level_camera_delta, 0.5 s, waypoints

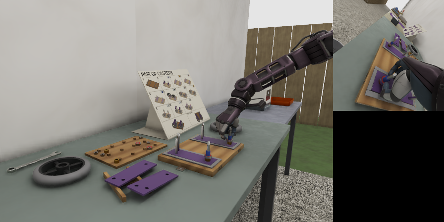R 222 267 785, -3 100 1, -77 -1 -64, 11, tips 14 23 91, 14 56 92, 6 37 61, -8 33 53, -18 33 48. Base. Camera 307, 0 21 98, 100 -1 0

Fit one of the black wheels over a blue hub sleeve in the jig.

R500490500500500500499t500501500i500501500m500500502r500500502l500500502 B500500500
